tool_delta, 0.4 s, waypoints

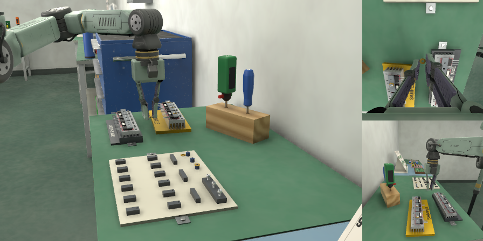R -92 287 992, 1 100 -1, -97 0 -25, 13. Base. Camera 1130, 0 30 95, 100 1 0

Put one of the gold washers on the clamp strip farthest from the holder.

R389537499499499500498 B500500500
